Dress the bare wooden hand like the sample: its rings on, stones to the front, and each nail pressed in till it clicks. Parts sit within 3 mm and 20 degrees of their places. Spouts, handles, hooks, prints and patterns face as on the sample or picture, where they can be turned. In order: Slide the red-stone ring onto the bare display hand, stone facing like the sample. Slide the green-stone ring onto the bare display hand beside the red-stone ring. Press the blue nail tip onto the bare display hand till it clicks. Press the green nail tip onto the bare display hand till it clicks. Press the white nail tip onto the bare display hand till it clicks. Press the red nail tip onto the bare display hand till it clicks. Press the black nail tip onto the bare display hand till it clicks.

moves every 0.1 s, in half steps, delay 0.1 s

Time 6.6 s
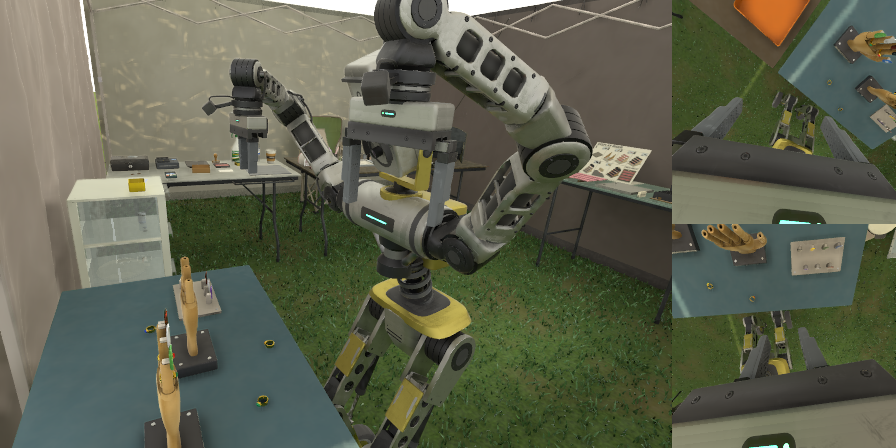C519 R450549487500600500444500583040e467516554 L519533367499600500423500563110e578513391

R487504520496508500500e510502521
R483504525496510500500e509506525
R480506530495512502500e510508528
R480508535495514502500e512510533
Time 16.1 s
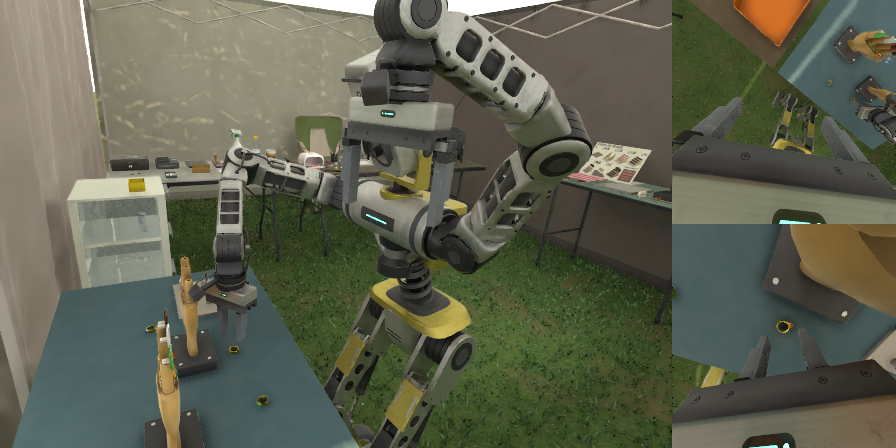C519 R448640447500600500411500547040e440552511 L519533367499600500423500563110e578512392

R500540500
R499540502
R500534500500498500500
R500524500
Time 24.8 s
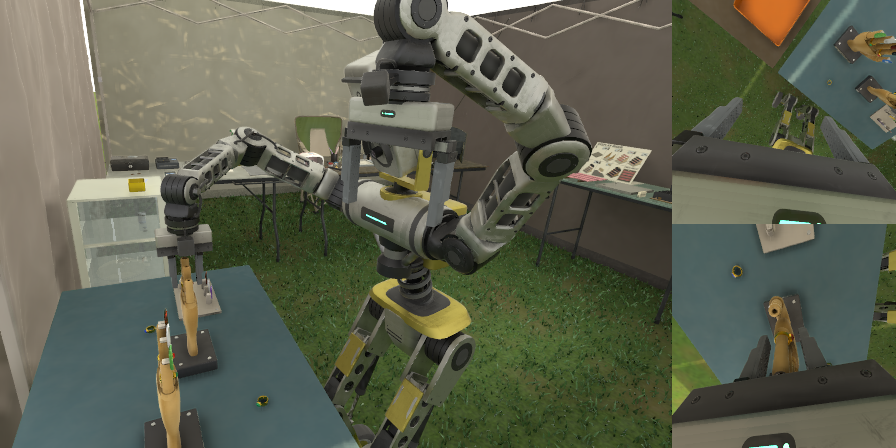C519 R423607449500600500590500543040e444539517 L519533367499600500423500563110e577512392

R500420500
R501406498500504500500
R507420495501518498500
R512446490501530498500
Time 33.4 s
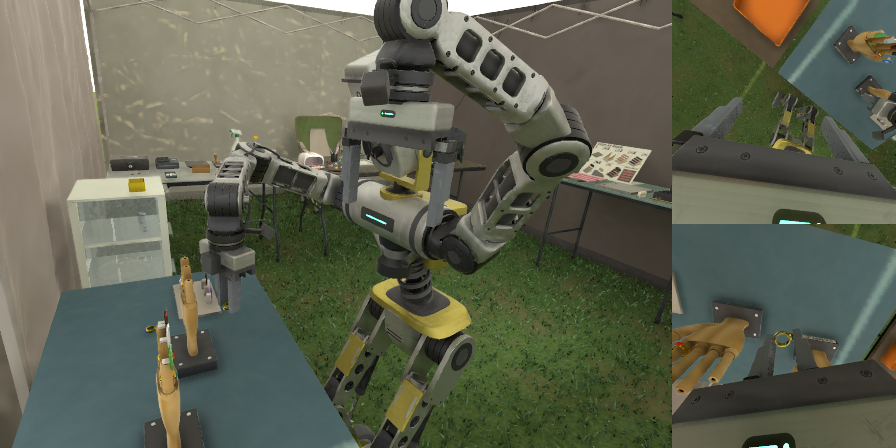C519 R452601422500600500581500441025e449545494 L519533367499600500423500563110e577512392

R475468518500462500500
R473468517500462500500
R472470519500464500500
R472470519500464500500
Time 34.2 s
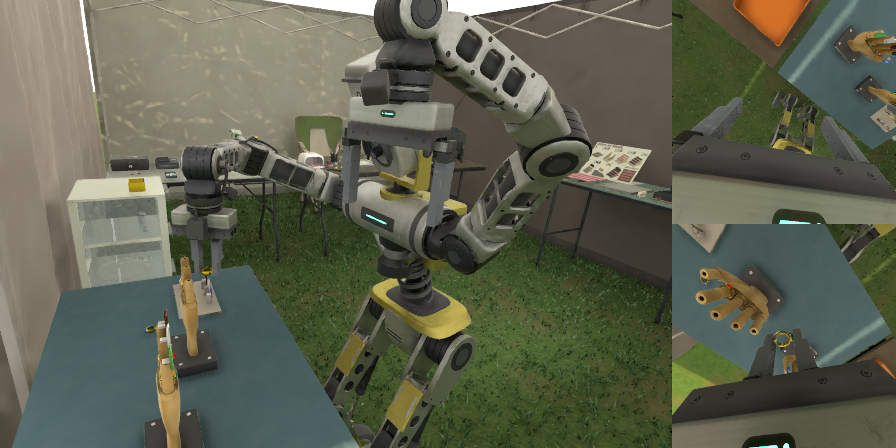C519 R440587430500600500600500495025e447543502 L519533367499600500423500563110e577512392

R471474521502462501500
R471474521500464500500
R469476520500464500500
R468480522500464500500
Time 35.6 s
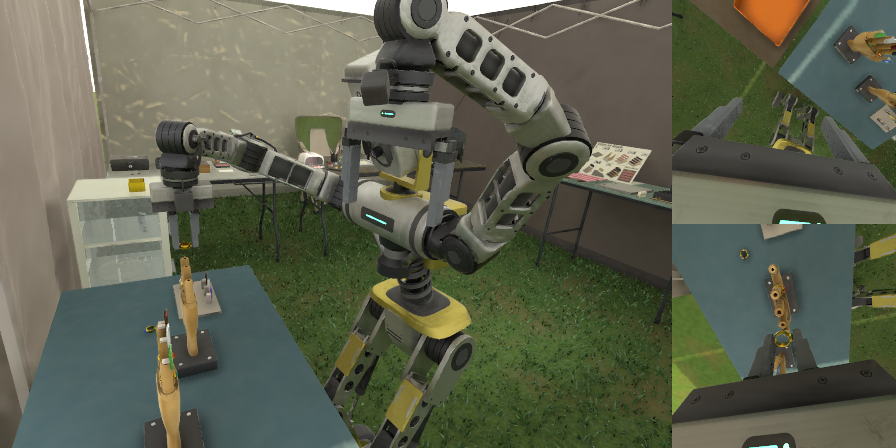C519 R428579438500600500590500543025e445542506 L519533367499600500423500563110e577512392

R502530501
R499536502
R497536501498500499500e492510507
R500528500
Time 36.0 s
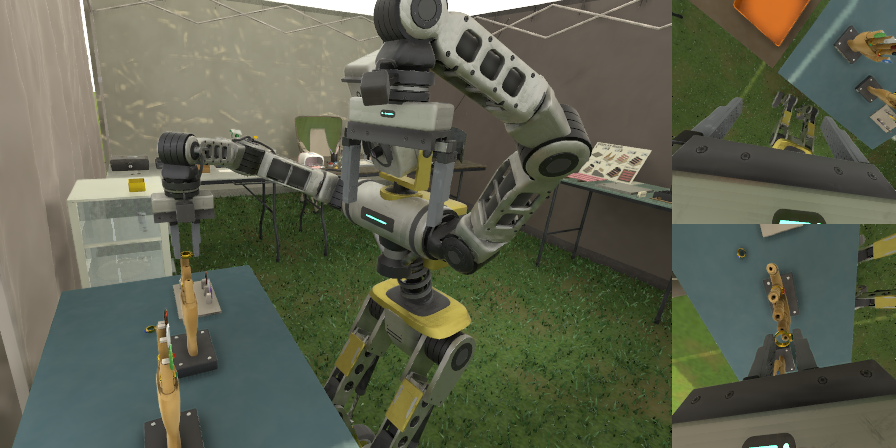C519 R428587438500600500590500543025e443545507 L519533367499600500423500563110e577512392

R500520500
R500518500
R500514500
R500508500
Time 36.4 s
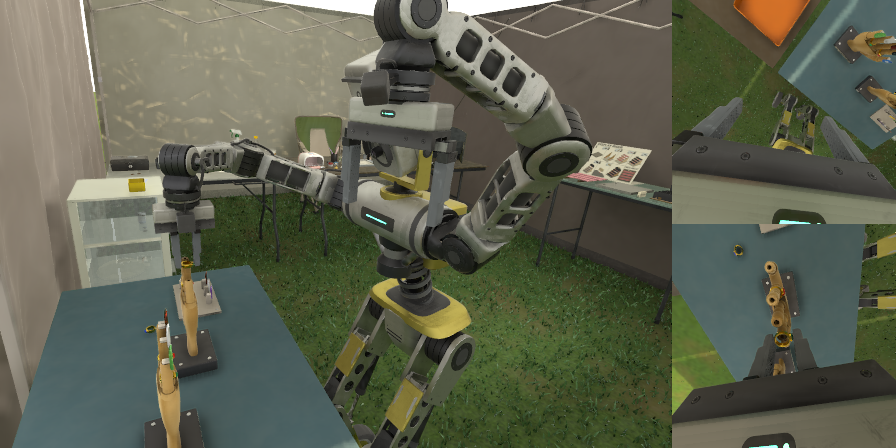C519 R428591438500600500590500543025e443546508 L519533367499600500423500563110e578512392

hold
hold
hold
R500514500
R500532500
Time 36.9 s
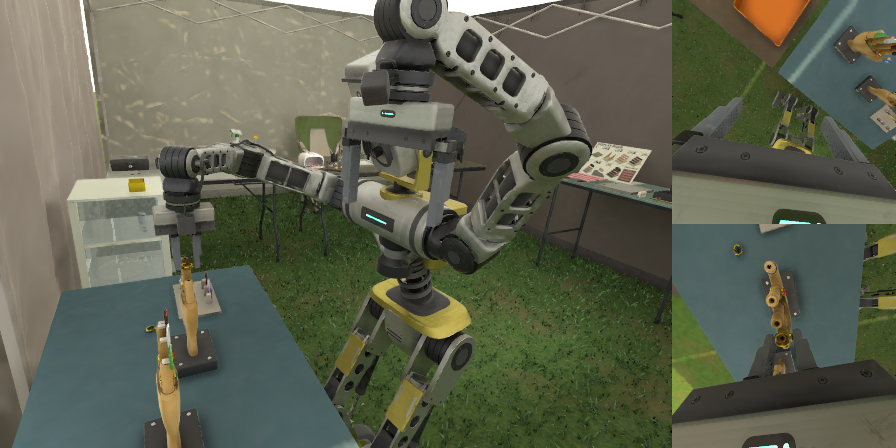C519 R428591438500600500590500543025e442547508 L519533367499600500423500563110e578512392

R500546500
R500550500
R500546500
R500540500
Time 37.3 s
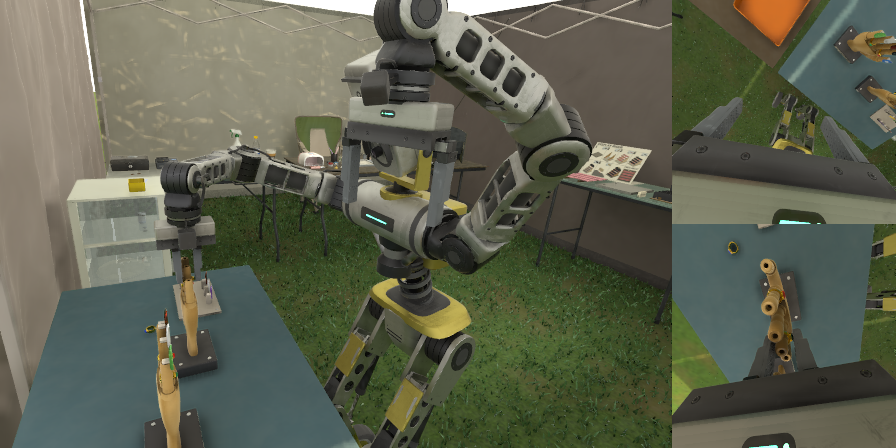C519 R428602438500600500590500543025e441552509 L519533367499600500423500563110e578512392

R500530500
R500520500
R500510500
hold
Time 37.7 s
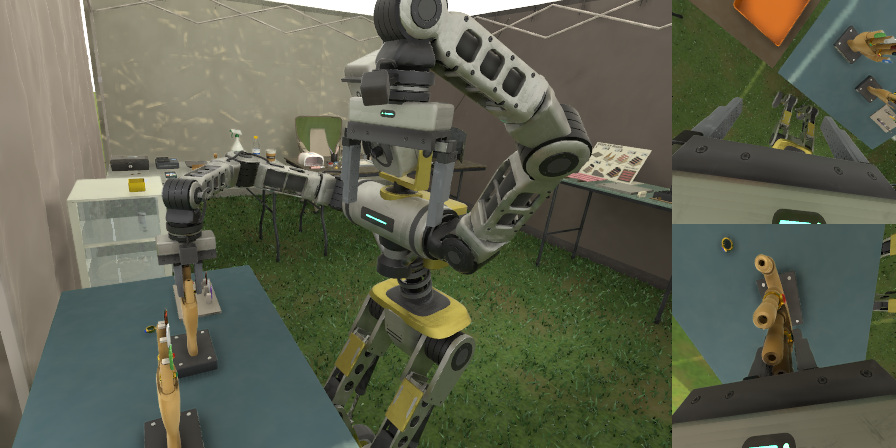C519 R428607438500600500590500543025e440554509 L519533367499600500423500563110e578512392

hold
R500500500500500500515
hold
hold
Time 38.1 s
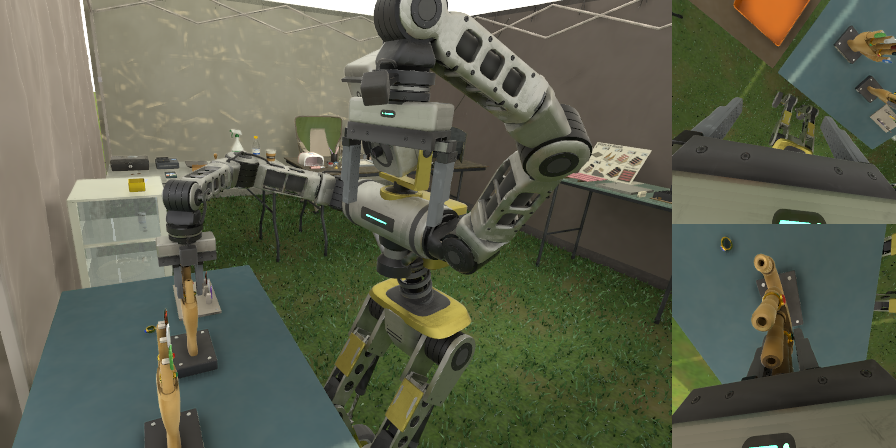C519 R428608438500600500590500543040e440554509 L519533367499600500423500563110e578512392

hold
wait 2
R500478500
R500452500
R500426500
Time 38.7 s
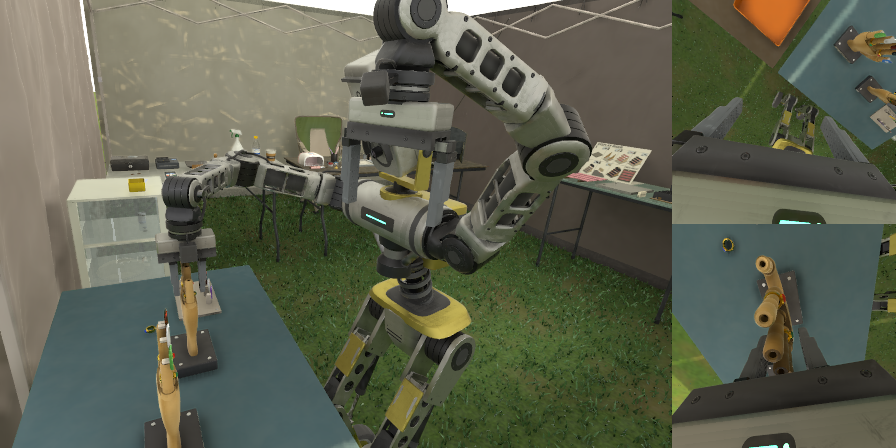C519 R428603438500600500590500543040e440552509 L519533367499600500423500563110e577512392

R498412504
R491412522
R481428544
R470464570e495482558
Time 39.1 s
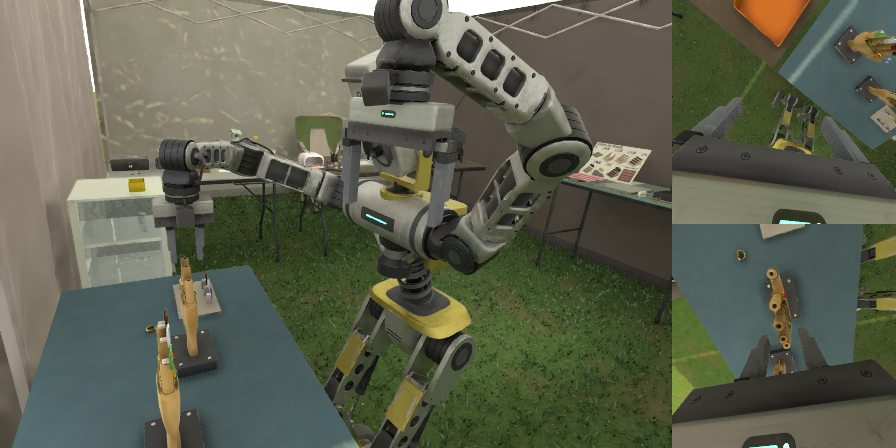C519 R426584443500600499590500543040e442544512 L519533367499600500423500563110e578512392

R463498589
R460518594
R459528591
R460536590
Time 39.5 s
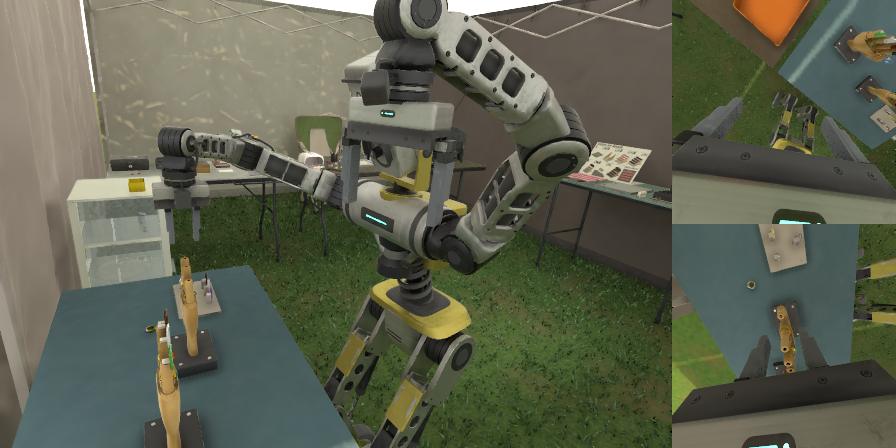C519 R418587463500600499590500543040e440547531 L519533367499600500423500563110e577512392

R463542589502498501500
R464546587
R463546584
R464548583e511522565
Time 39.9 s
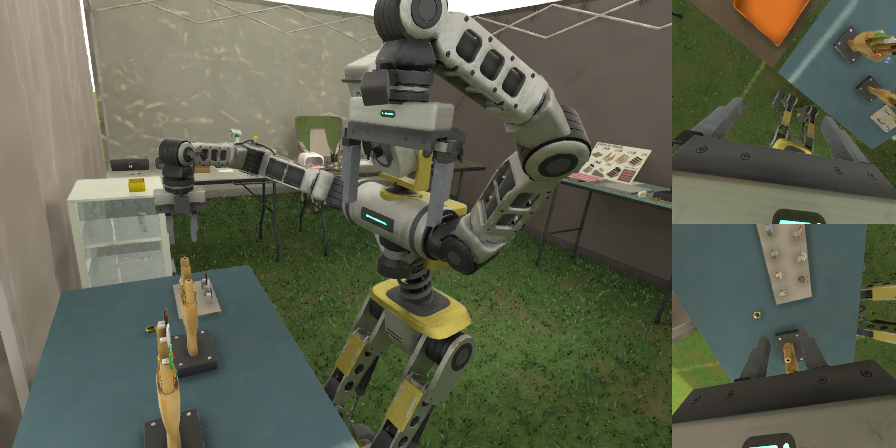C519 R409596483499600500590501544040e440554547 L519533367499600500423500563110e577512392

R466554582
R466556579
R467560577
R467564576
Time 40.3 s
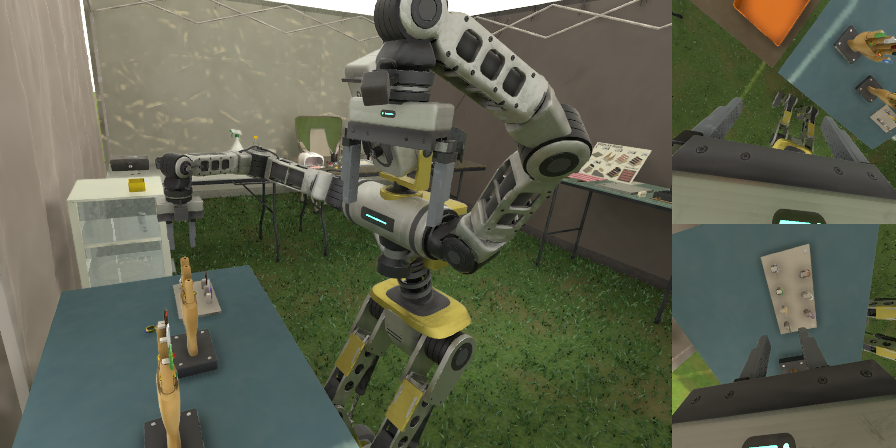C519 R402609501500600500590500544040e443560560 L519533367499600500423500563110e578512392

R469568572
R474576563
R478580552500500500500
R485576533
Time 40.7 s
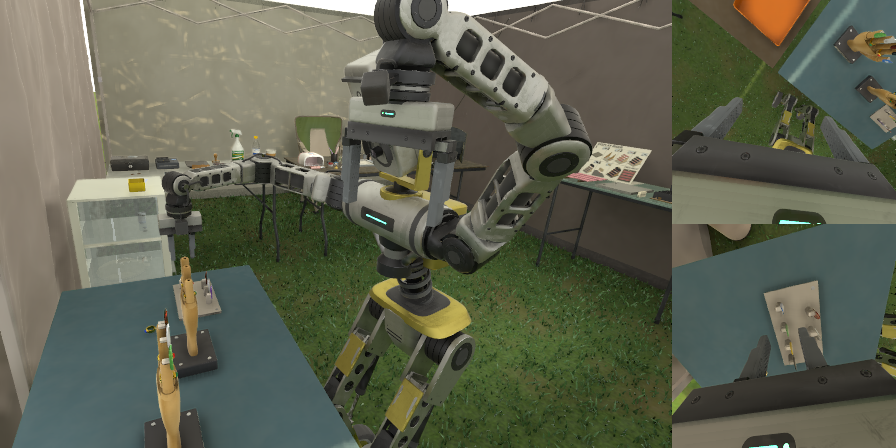C519 R396626515500600500590500544040e446566566 L519533367499600500423500563110e578512392

R493566514
R498550504
R501534498
R501522498
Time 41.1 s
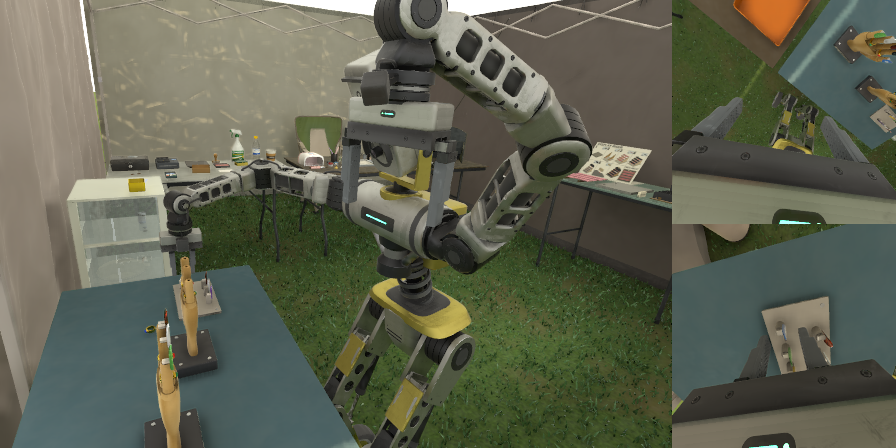C519 R395638517500600500590500544040e446570566 L519533367499600500423500563110e578512392

R500516500
hold
hold
hold
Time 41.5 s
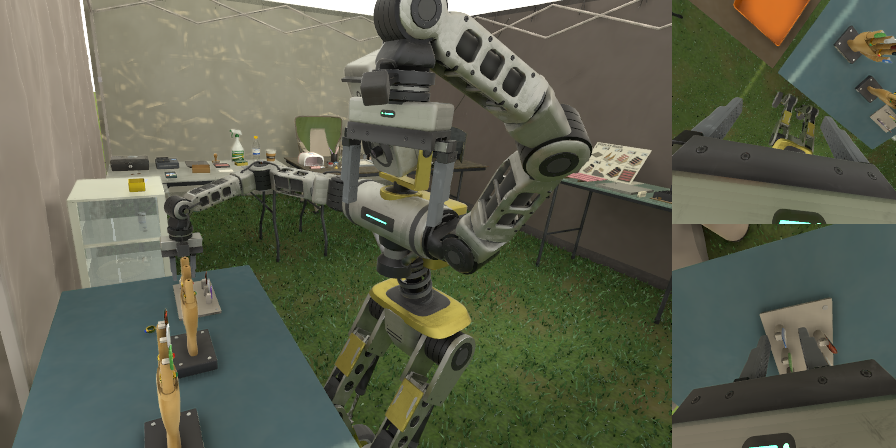C519 R395640517500600500590500544040e446570566 L519533367499600500423500563110e578512392

hold
R500500500500500500460
hold
hold
hold
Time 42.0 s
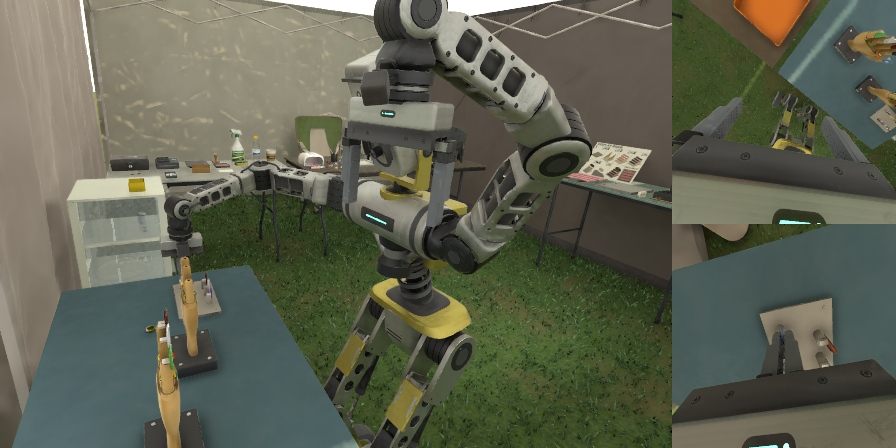C519 R395640517500600500590500544003e446570566 L519533367499600500423500563110e578512392

hold
hold
R500480500
R502456496
R507432486e499478497
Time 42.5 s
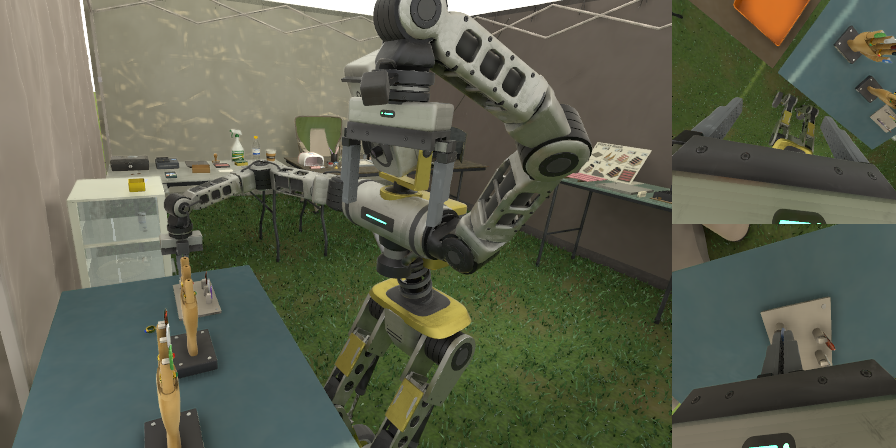C519 R395635516500600500590500544003e446569567 L519533367499600500423500563110e578512392

R512418472e497468492
R520418454e493470483
R527426440
R530434430
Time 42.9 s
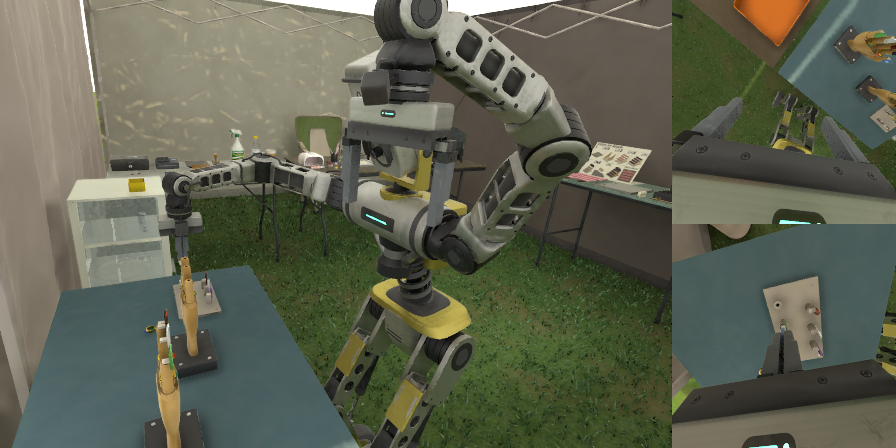C519 R399617507500600500590500544003e444563563 L519533367499600500423500563110e577512392

R533442424
R534448421
R535450419
R537454416
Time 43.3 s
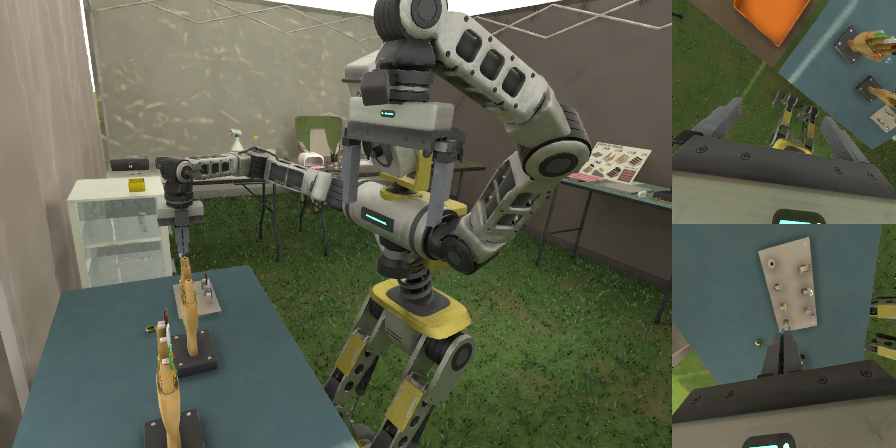C519 R407605489500600500590500544003e441557553 L519533367500600500423500563110e577512392

R536458413
R536464413
R536468413e496470430
R536474417
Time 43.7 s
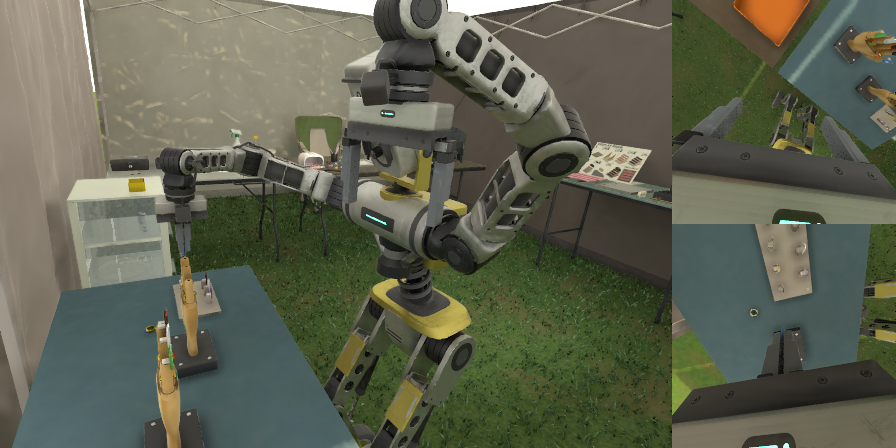C519 R415597470500600500590500544003e439551537 L519533367500600500423500563110e577512392

R533482427
R521502450
R510518476
R502520492
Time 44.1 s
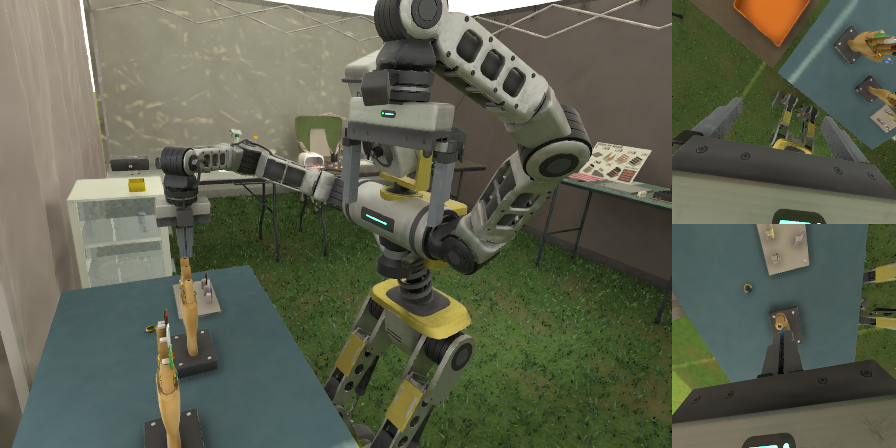C519 R420596458500600500590500544003e439550528 L519533367499600500423500563110e577512392

R500516500
hold
hold
hold
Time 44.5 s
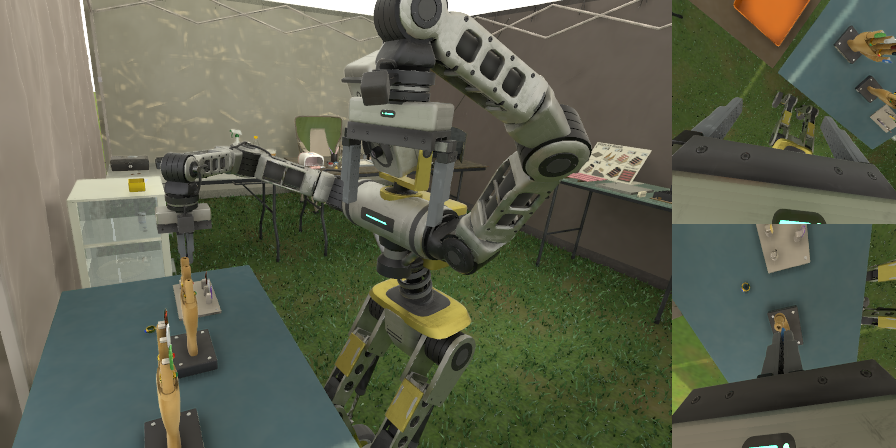C519 R420598458500600500590500544003e438551528 L519533367499600500423500563110e577512392

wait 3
R500512500
R500522500
R500524500
R500522500
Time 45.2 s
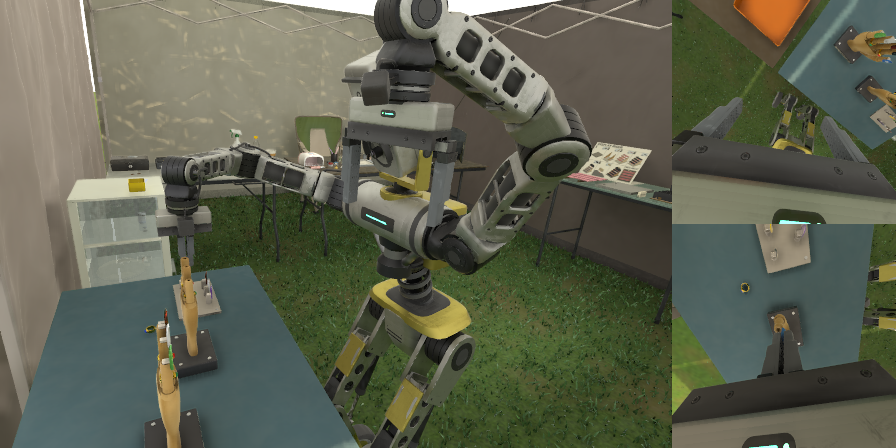C519 R420601458500600500590500544003e438552528 L519533367499600500423500563110e577512392

R500520500
R500518500
R500520500
R500518500
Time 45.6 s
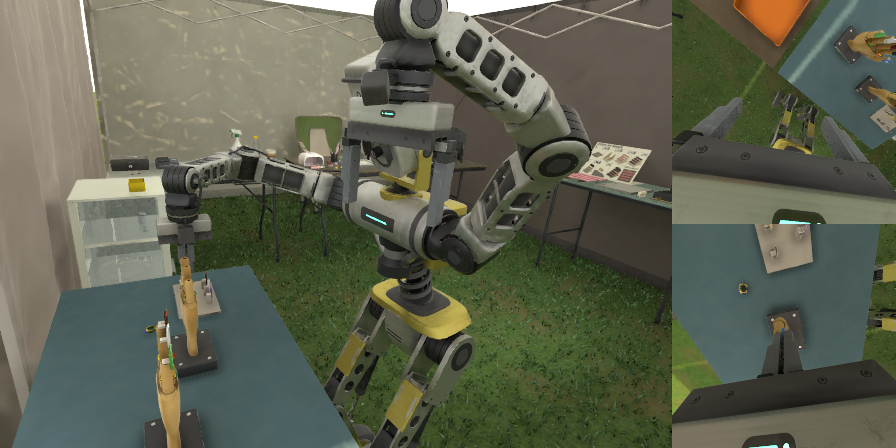C519 R420605458500600500590501544003e437554529 L519533367499600500423500563110e577512392

R500518500
hold
hold
R500506500
R500498500
